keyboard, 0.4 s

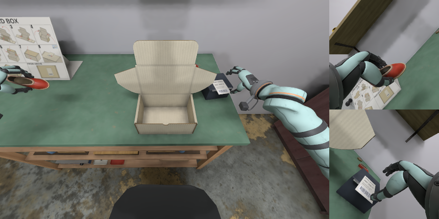R 277 348 384, -11 82 56, -16 -57 80, 67, tips 12 0 105, 18 79 106, 3 79 105. L -471 283 317, 6 75 66, -13 66 -74, 28, tips 13 -17 104, 18 -57 105, 3 -58 104. Base. Head 1 44. Camera 1300, 0 82 58, 100 0 0

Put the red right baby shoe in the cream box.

L> d49 f8 s9 k5 e15 j5 x15
